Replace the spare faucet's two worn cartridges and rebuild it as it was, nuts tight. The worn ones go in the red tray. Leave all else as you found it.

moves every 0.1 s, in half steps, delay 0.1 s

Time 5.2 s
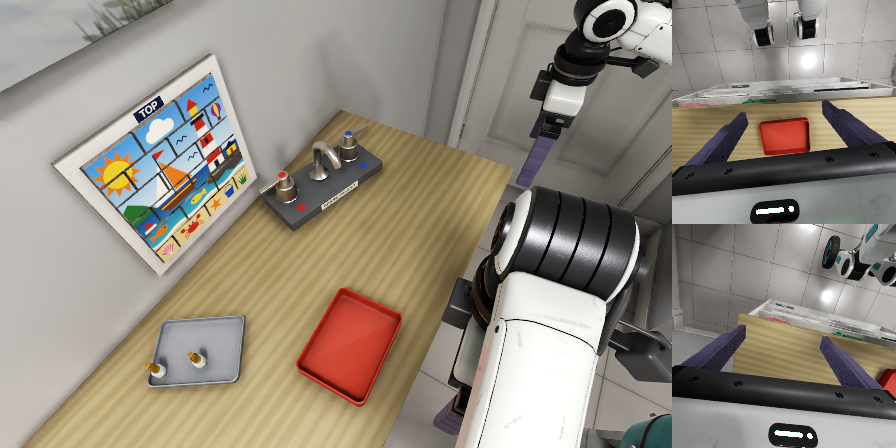C554 R583630378500600500455500411128e651587359 L529616278500600500456500410128e502566210

hold
B502500496
B507500485
B513500471
R501502503 B520499458
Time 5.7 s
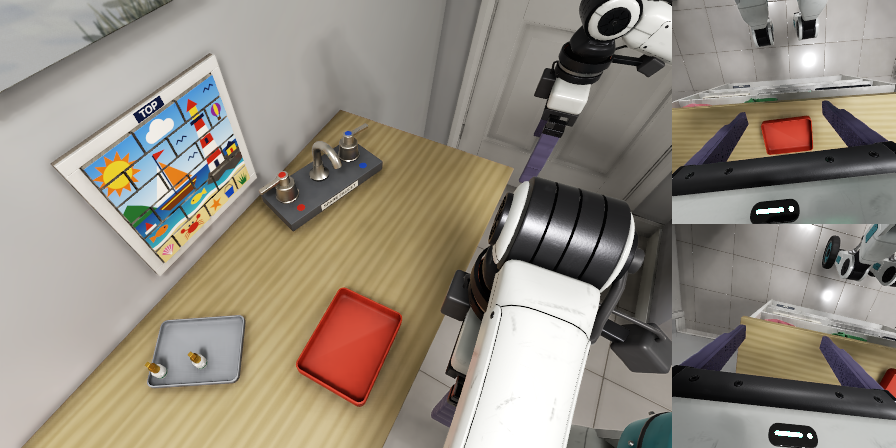C554 R587629380500600500451500413128e655587358 L529616283500600500452500413128e499566216

L501500503 B525499446
B529498437
R502500501 B532498432
B533498429
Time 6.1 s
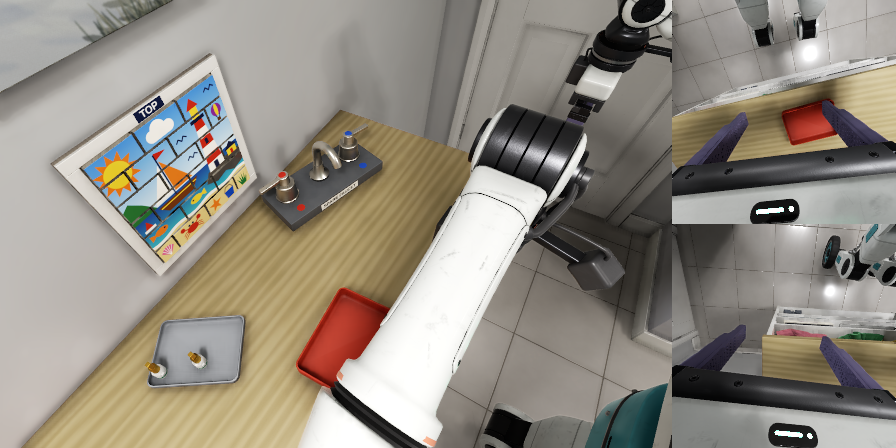C554 R606629388500600500436500423128e668587353 L530616303500600500436500423128e488566243

B533498429
B531498432
B528498439
B524499448
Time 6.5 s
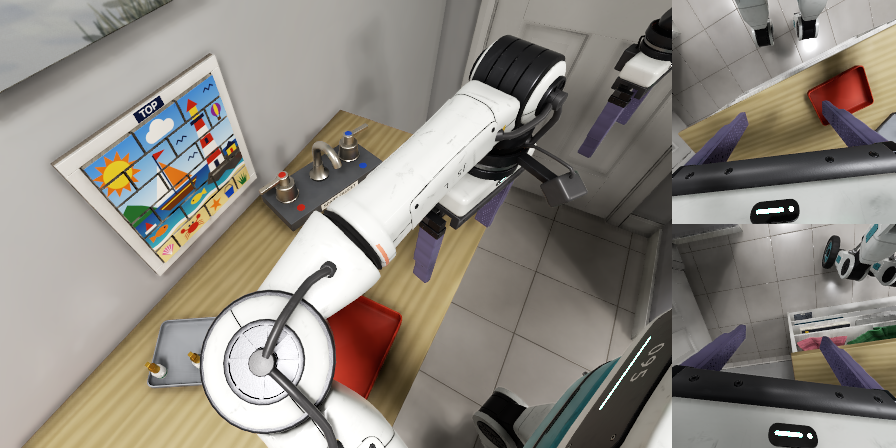C554 R627630392500600500421500438128e681587345 L535616325500600500422500438128e482566275

B518499460
B512499473
R498500499 B506500487
L498500499
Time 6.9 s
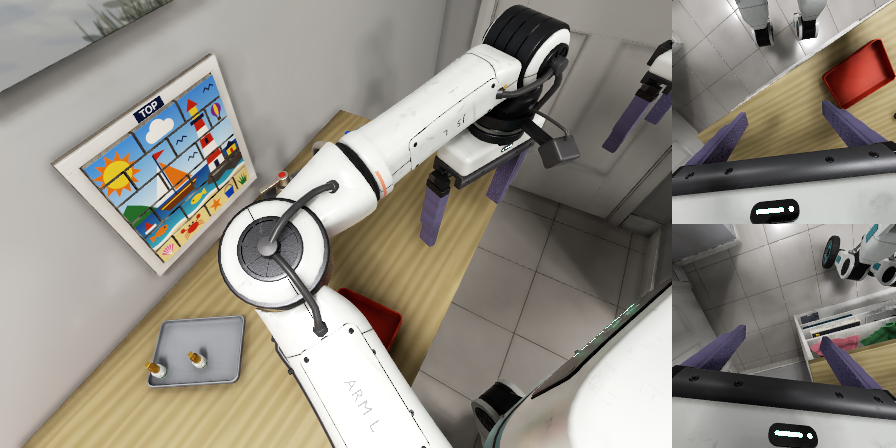C554 R637630393500600500416500446128e686587341 L540616334500600500416500445128e482566289

R496498498
hold
hold
hold
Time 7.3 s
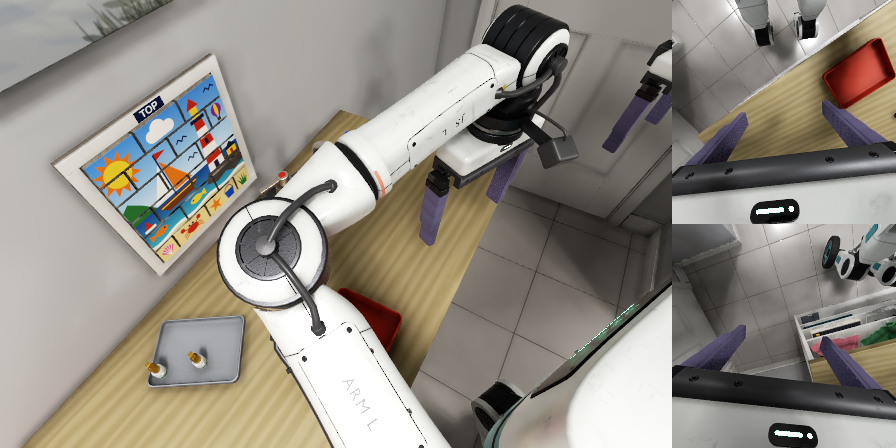C554 R636630392500600500416500445128e686587341 L539616334500600500416500445128e482566288

hold
R488500501502492501460 L495500502502492501460e499486493
R472502503504480502460 L488502508504482502460e498472486
R450502504506464505460 L476504514506466505460e494476484
R427504507512448508500e485484515 L465506519510448507500e489484484
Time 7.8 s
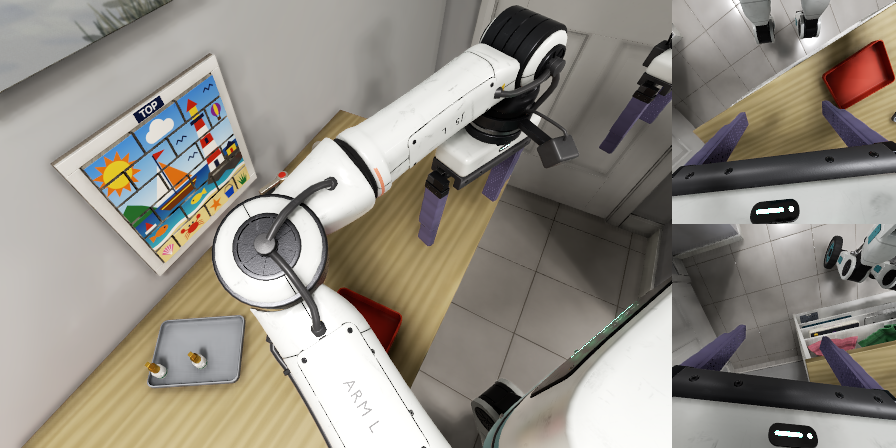C554 R632630393499600502423501437128e684584342 L537616335499600502422500437128e481562286

R403504511516432507460 L453508527517430506460e485486480
R388506511519420506463 L444510532522418505460
R381504512524416504500 L439510534524414504500
R381504512527414503500 L438510536528412502500
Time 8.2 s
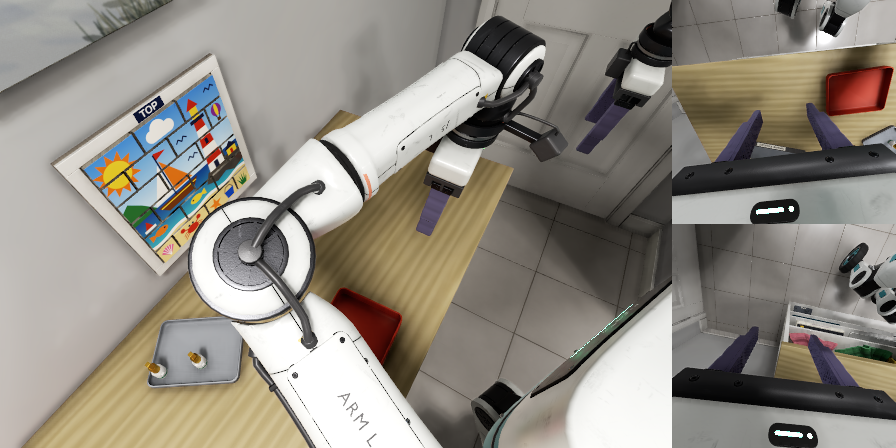C554 R610631395491599512466508406066e677577349 L526618341490599512467508406065e478559281

R381504512528416502500 L438510536531410499500
R380504514529416498500 L436510535533410495500
R380504514533418495500 L435510537535412491500
R380502514536418494500 L437512538538414489500e478512486
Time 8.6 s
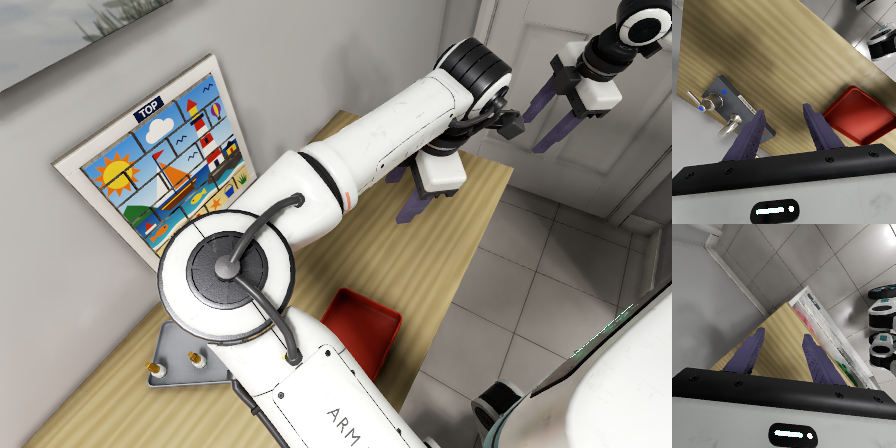C554 R584632398482595524530529409066e665570357 L512621349480595525533531411065e474558278

R382502515537420490500 L437512538541416488500
R382502515538422489500 L435514537542418484500
R382502515541422486500 L434514539546418481500
R382500515545424483500e417482520 L434514539547420479500
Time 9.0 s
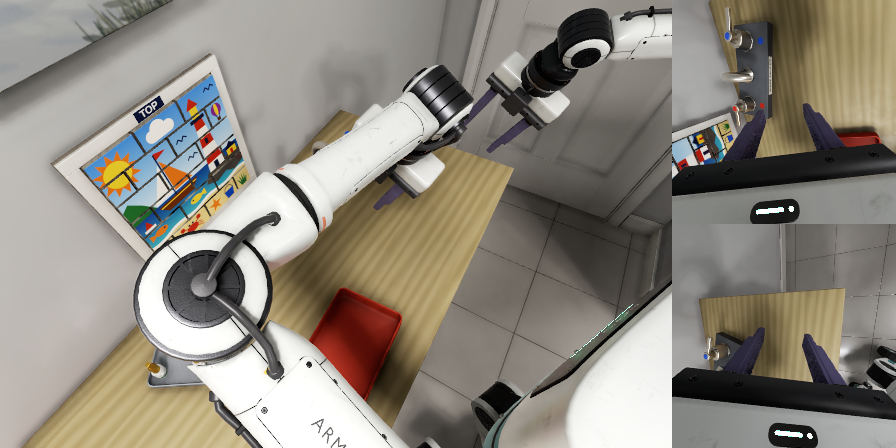C554 R557633401472589535577543453066e647566364 L498623358470588537581544461065e469562275

R382500515546426481500e410480515 L434516540548424476500
R382500515547428479500e408486509 L433518542552426473500
R383500516550430476500e406492504 L432522544552430473500
R386500515551434475500e406496499 L435524543547436473500
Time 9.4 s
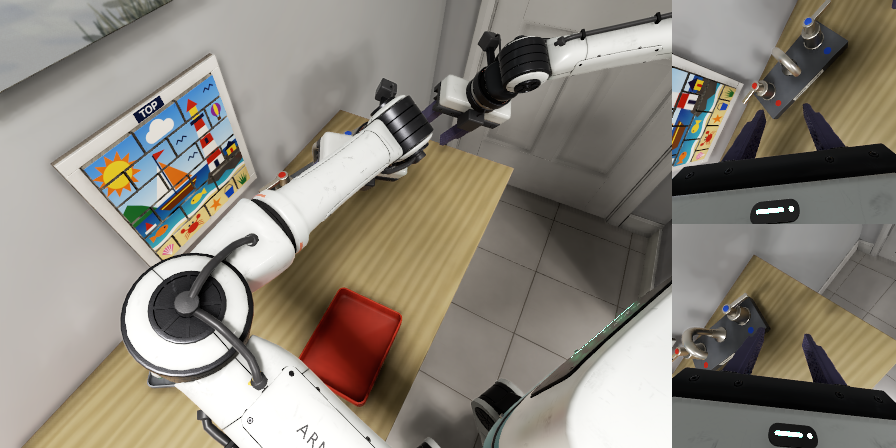C554 R531634404463581545593533517066e626563366 L483627367461578548592528528065e465569274

R399498514546444477500e415498495 L443524538539450476500
R417498513539454480500e430496490 L457524533532466483500
R442496511528468486500e451500491 L471520524519480491500
R467496509519482493500 L484514517508492497500
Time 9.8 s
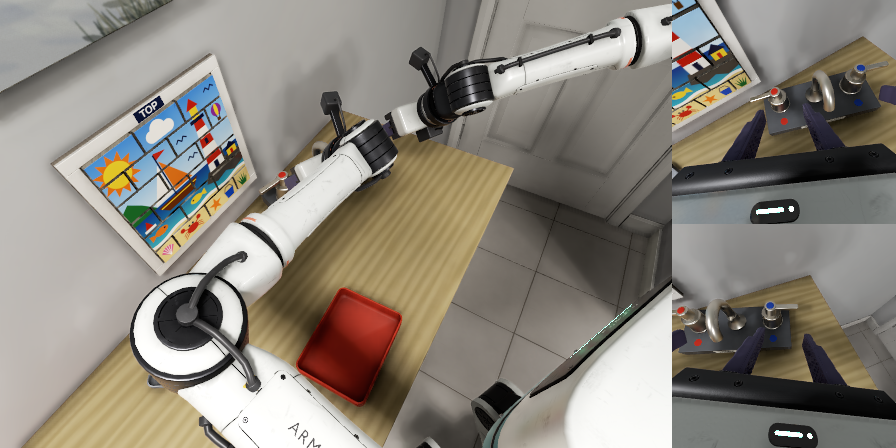C554 R510635406456573553581506559066e610563365 L472633375456571554579502562065e463576275

R486496507510492498500 L494508508503498499500
hold
hold
hold
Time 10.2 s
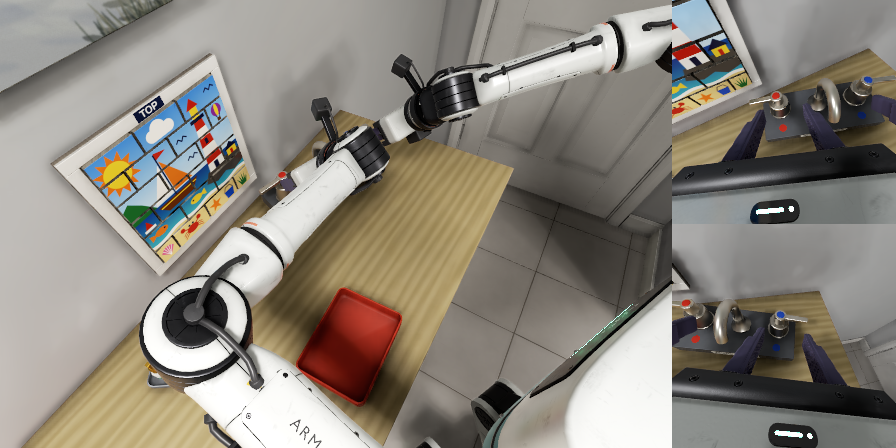C554 R507634407455571555577500564066e609563364 L470634377455571555577500563065e464577275

hold
hold
R493512506 L492512503
R481528513500498500500 L483528510500498500500
R465552524501496498500 L469554519500496500500
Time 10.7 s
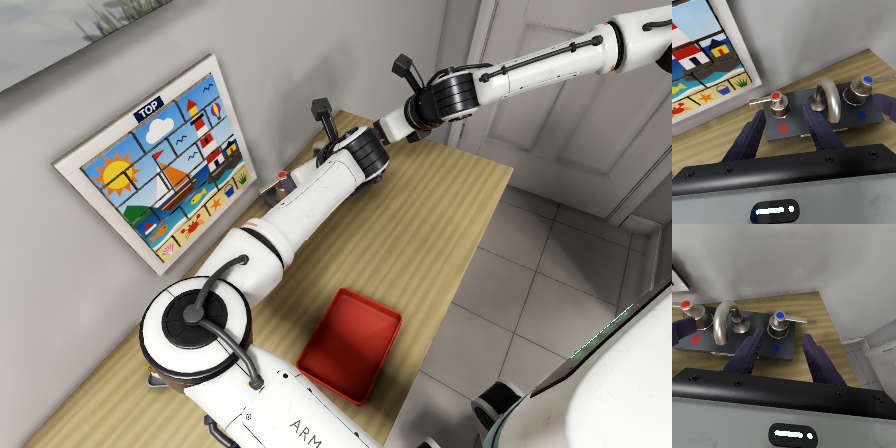C554 R506636408455571555577500564066e607565365 L469636377455571555577500563065e464579276

R455568532500496500500 L460568526500496500500
R458566534500496500500 L459566528500496500500
R466552531 L468552527
R473538525 L479538523
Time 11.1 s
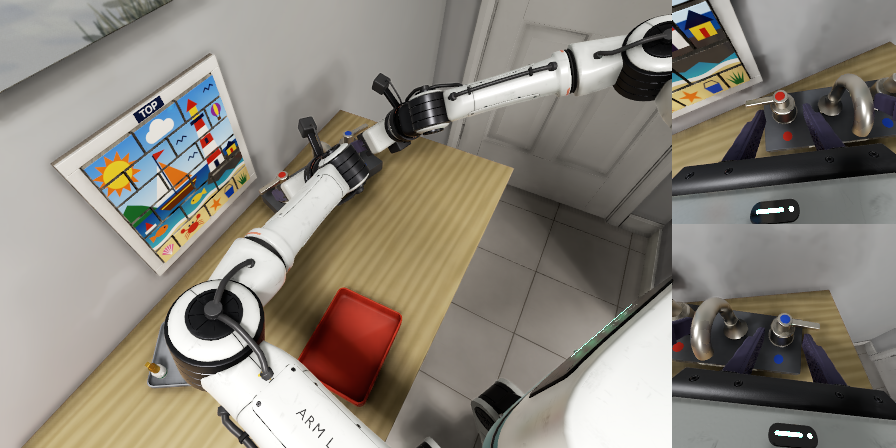C554 R497649414454571553575500566066e597577365 L461650383454571553575500566065e466588279

R480528520 L481526518
R489514510 L491514511
R498504504
hold
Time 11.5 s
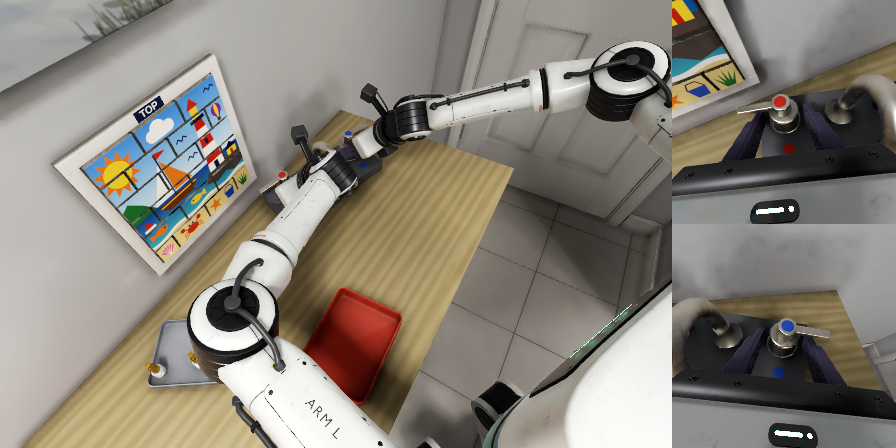C554 R494655418454571553575500566066e594581364 L458655387454571553575500566065e467590281

R500500500500500500460 L500498500500500500460
R500500500500500500460 L498498499500500500460
R500500500500500500460 L500500500500500500460
L500500500
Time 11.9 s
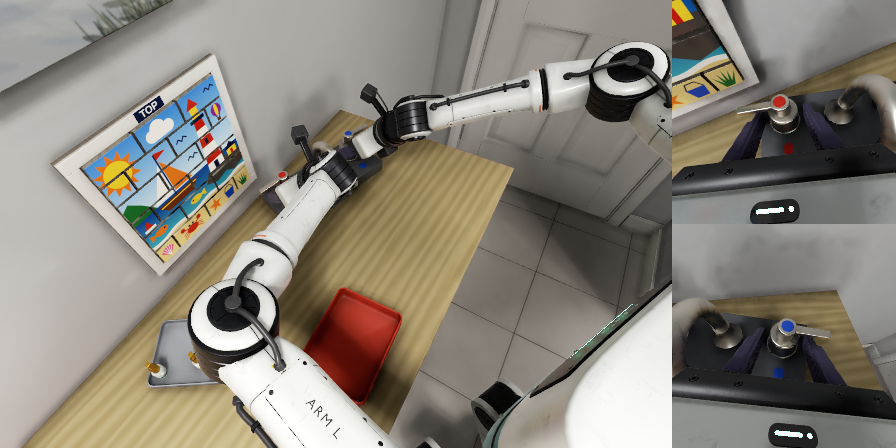C554 R494654418454571553575500566049e594581364 L458654386454571553575500566065e467590281

R500498500500500500460
R500500500500500500490 L500500500500500500460
R501500498500500500490 L501500498500500500490
R504500486500500500490 L504500486500500500490
R508500473e506482501 L507500470500500500490e486488483
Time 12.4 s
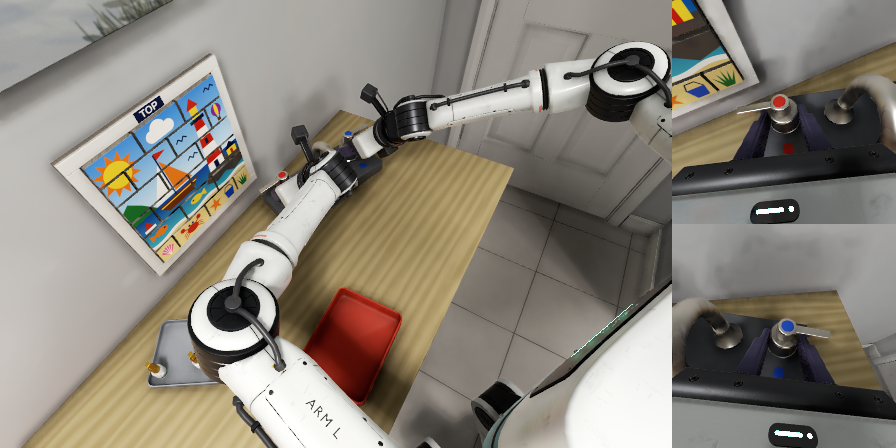C554 R494654418454571553575500566046e594580364 L458654386454571553575500566046e466590280

R512500453 L512500453
R517500438 L514500439
R516500435 L513500436
R514500439 L512500440
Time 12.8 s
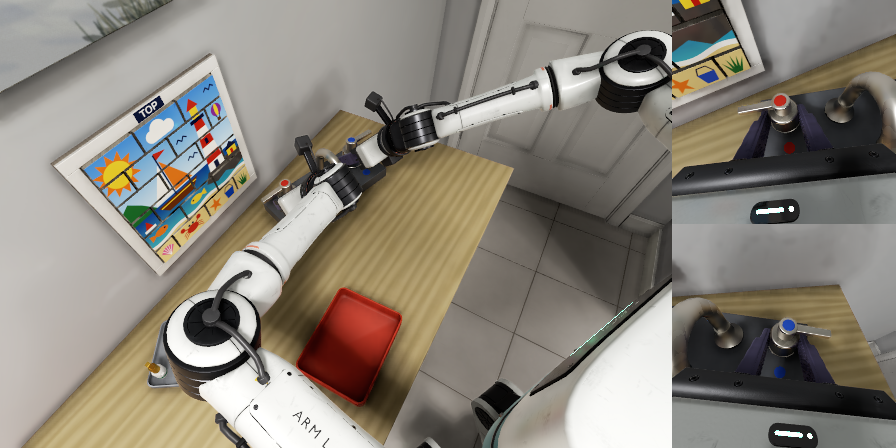C554 R497654408454570554575500566046e597576365 L461654377454570554576500565046e461588273

R514500439 L512500440
R515500437 L514500439
R515500437 L515500437e481490465
R515500437 L514500439e482490466
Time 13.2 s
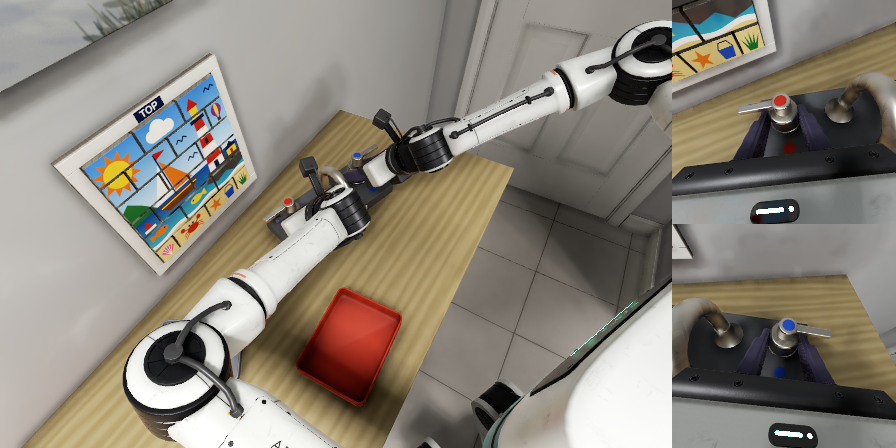C554 R500654396454571554575500566046e598574365 L464654364454570554576500565046e456586265

R514500439 L514500439e485496469
R514500439 L514500439e484498467
R515500437 L514500439e486496467
R516500439 L514500440
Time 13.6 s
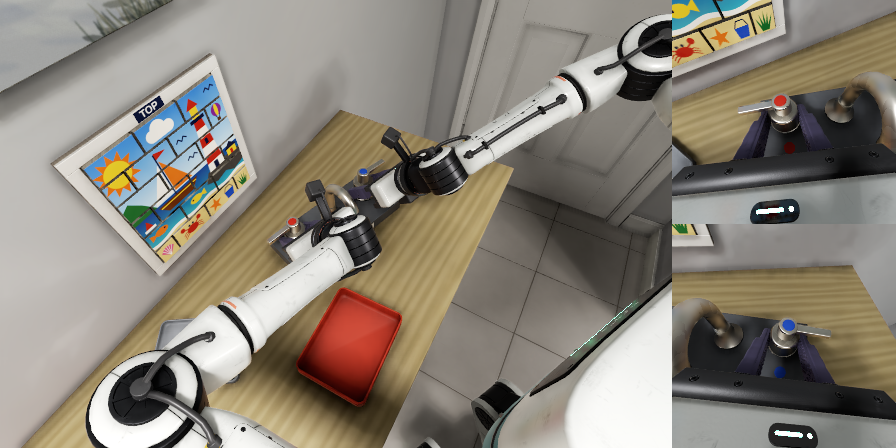C554 R502654383453571554575500566046e598572364 L467654351454570554576500565046e452586258

R514500449 L511500450
R509500460 L508500462
R506500476 L504500477
hold
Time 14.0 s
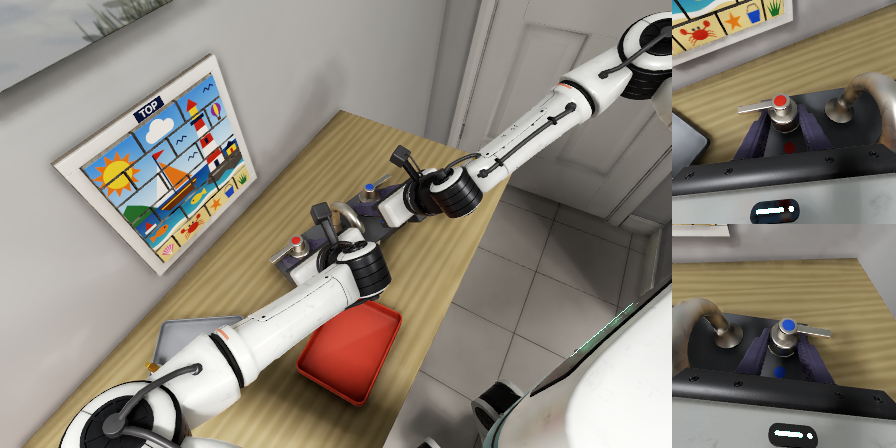C554 R505654374454571553575500566046e597571364 L469654342454571554576500565046e450586253

hold
hold
L500500500500500500500
hold
hold
hold
R499500497500500500516 L501498498500500500516
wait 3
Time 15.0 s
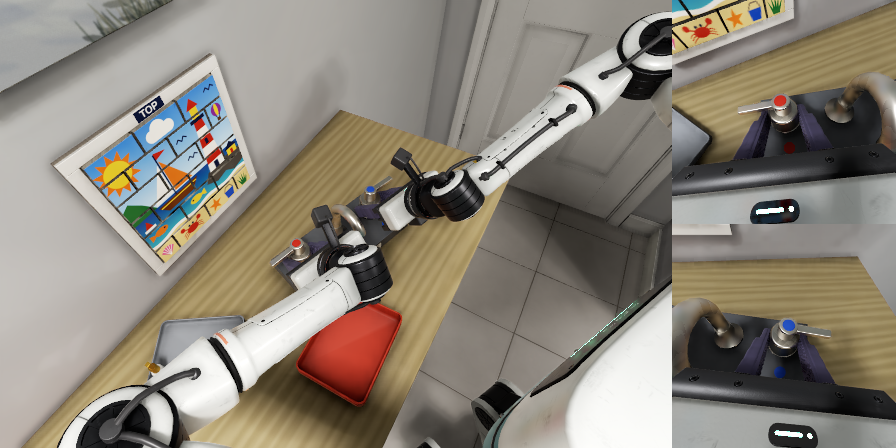C554 R505654373454571553575500566046e597571364 L469654342454571554576500565046e450586253

hold
L499500502
R502498501 L503496499
R504494495 L509488489500498500500
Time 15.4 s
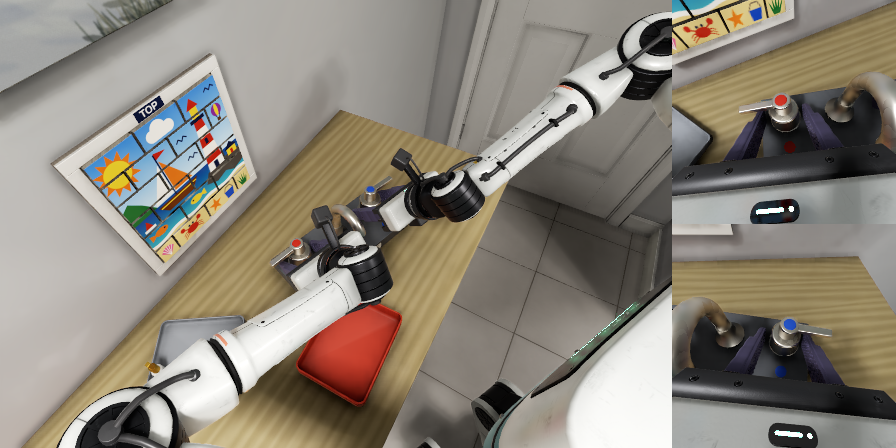C554 R505654373454571553575500566062e597571364 L469654341454571554576500565062e450586253

R509486491 L516474479
R515478485 L526456470
R520472480 L530448467500500500482
R520472480499500502500 L521458477
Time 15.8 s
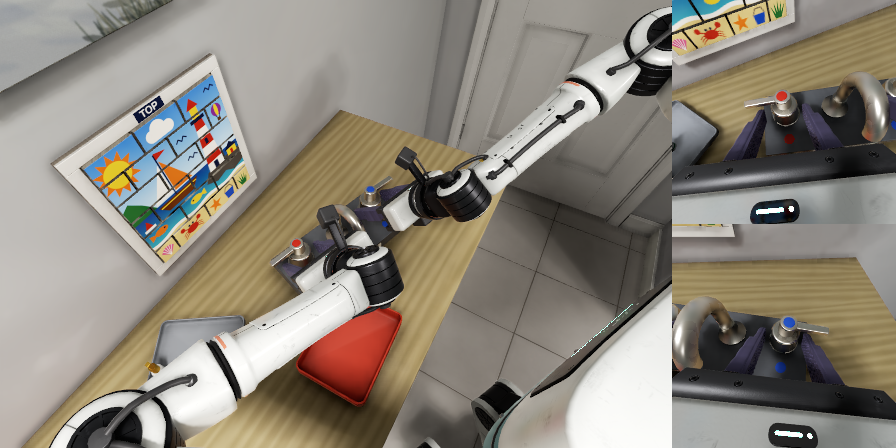C554 R507651370453571553575500566062e599568364 L474647336453571553575500566062e450582251

R514474478493502506500 L509474489493506501500
R508482477485508513500 L502486501480516504500
R500488476475514522460 L495492506466530507500e504466495
R492496474465518530460 L491494511450550508500
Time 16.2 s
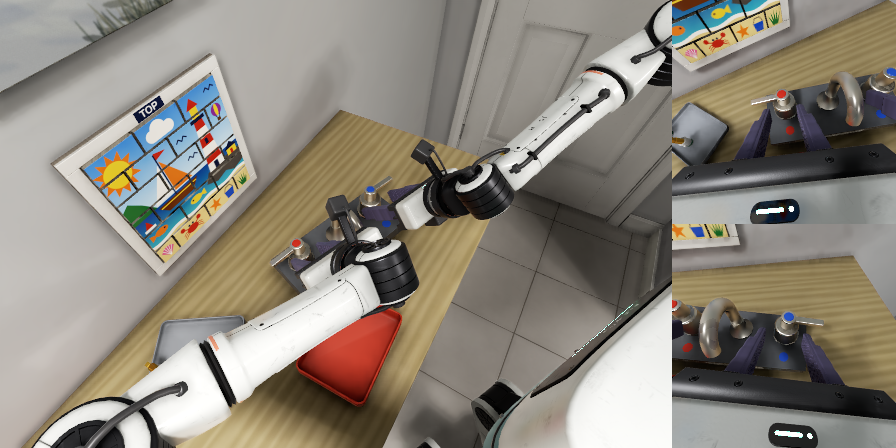C554 R510646365450571550577511562062e605568365 L476642334456575550581508559044e451577251

R485502474458520536460 L490494513442564507500e509458500
R480506476452522538500 L489492515444570503500e513464510
R479506478451522535500 L490492513447574500500
R481506478456518531463 L491494511449576497500
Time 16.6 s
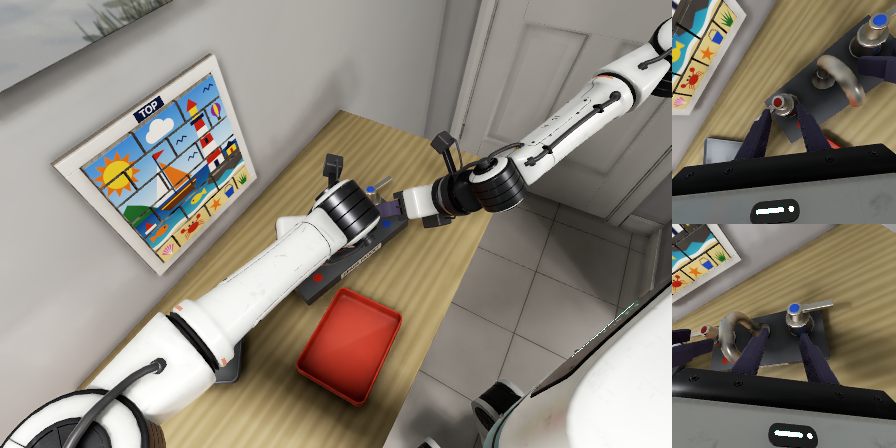C554 R507646359438570535578550539032e613579370 L473640337473591532596527507044e453570252

R482504481459516528500 L491494511453578492500
R485504485463514523500 L491494511459578488500
R486504487468512518500 L490494508465574486500
R489504491474510515500 L492492507475560487500
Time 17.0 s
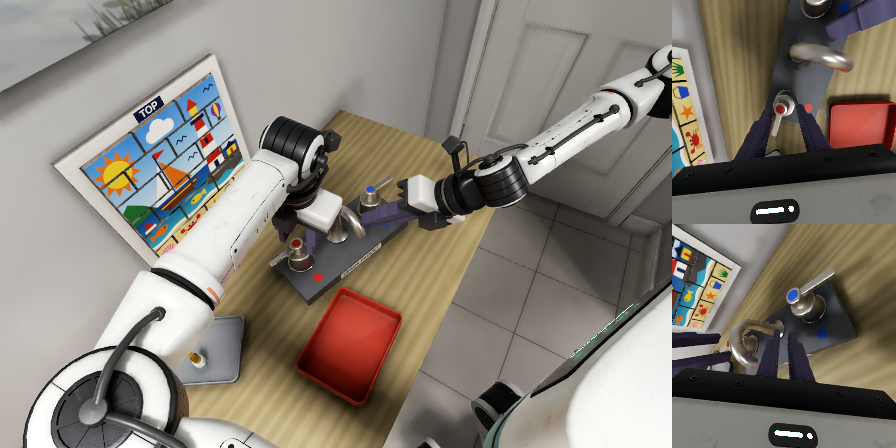C554 R503647356428566523569572511002e619589371 L471638340492599510583512446044e457571262

R494502493483506510500 L495496506485540489500
R498500495491502505500 L497498503492522494500
R499500497 L497500501496510498500
hold
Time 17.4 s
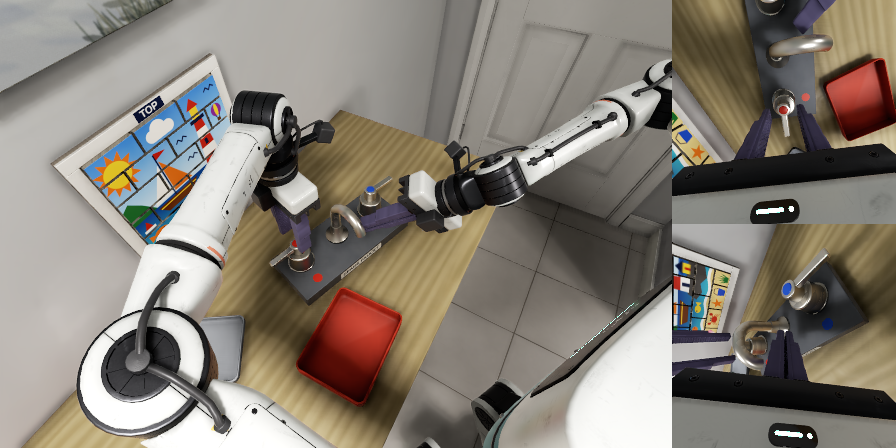C554 R502647354425563518564577500002e620592371 L470637341501600500566500425044e459573267

hold
R492512503 L500504500
R482524505 L500510500
R480534504 L500520500
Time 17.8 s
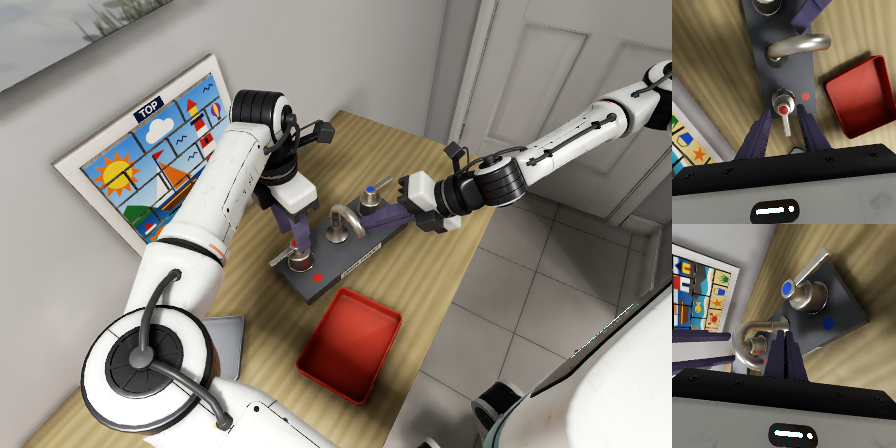C554 R500649355425563518564577500002e619593371 L470638341500600500566500425044e459573267

R482540505 L500528500
R490540502e490524498 L500532500
R497536501e496520498 L500530500
R502540501e501524498 L500522500500498500500
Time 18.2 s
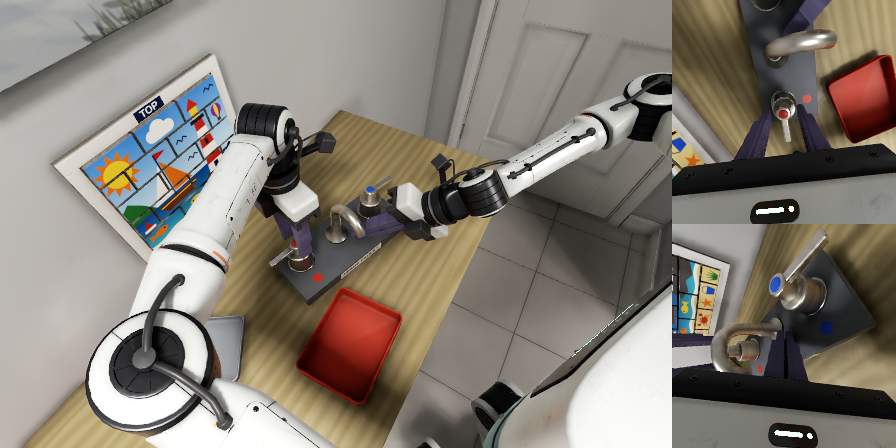C554 R497656355424562518563577501001e617597371 L471644341500600500566500425044e458576267

R503550499e499526497 L497516501
R503552499e495520498 L497510503500500500500
Re490514498
L494504504
